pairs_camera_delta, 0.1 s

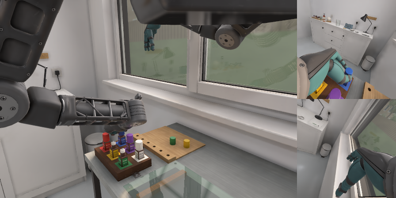R 6 -265 1001, 3 96 26, -27 -24 93, 96, tips 15 -12 123, 21 106 124, 4 106 125, -13 107 122. L -119 128 804, 15 49 86, 99 0 -17, 11, tips 15 -28 124, 15 -63 125, 7 -45 63, -10 -42 56. Camera 432, -3 -96 -27

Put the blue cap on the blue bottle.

R: position x=+0 y=+0 z=+0 rotation rx=+0.0 ry=+0.1 rz=+0.0 | L: position x=+0 y=+1 z=+0 rotation rx=-0.1 ry=-0.3 rz=-0.1 grip=-11 thumb thumb_x=+0 thumb_y=-3 thumb_z=-1 index index_x=+1 index_y=+4 index_z=-1 middle middle_x=+0 middle_y=+0 middle_z=+0 ring ring_x=+0 ring_y=+0 ring_z=+1
